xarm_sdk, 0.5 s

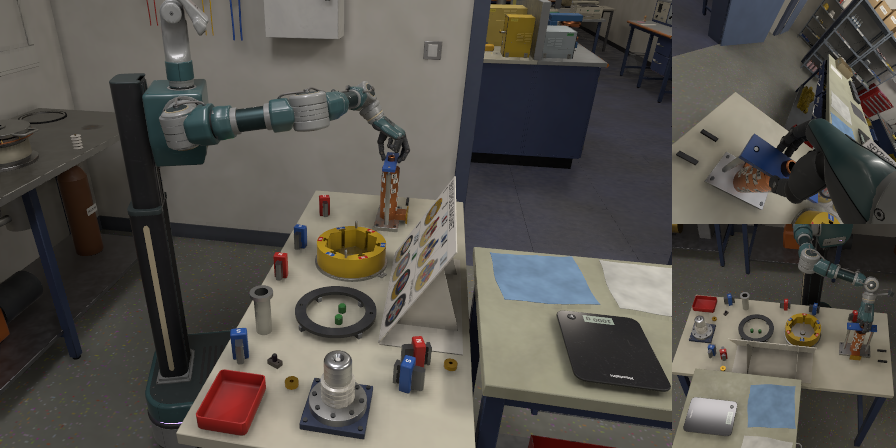R 685 4 1021, -1 -2 -100, 94 -35 0, 35, tips 15 20 124, 24 70 126, 6 70 125, -10 43 55, -22 42 51. Base. Camera 264 -1552 1601, 13 88 -46, 99 -15 0
arm.set_servo_cartesian([684.9, 4.5, 1020.8, -179.8, 1.5, 69.4])
arm.set_gripper_position(307)
arm.move_thumb(14.8, 20.4, 124.3)
arm.move_index(23.6, 69.9, 125.6)
arm.move_middle(6.1, 70.3, 125.5)
arm.move_ring(-10.1, 42.8, 55.4)
arm.move_little(-22.1, 42.2, 50.7)
base.move(0.0, 0.0, 0.0)

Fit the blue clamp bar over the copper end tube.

arm.set_servo_cartesian([684.9, 4.8, 1007.6, -179.8, 1.5, 69.5])
arm.set_gripper_position(175)
arm.move_thumb(16.1, 40.3, 119.4)
arm.move_index(22.4, 59.3, 123.2)
arm.move_middle(6.2, 60.5, 122.1)
arm.move_ring(-10.5, 42.2, 55.7)
arm.move_little(-21.7, 42.2, 50.6)
base.move(0.0, -0.1, 0.0)
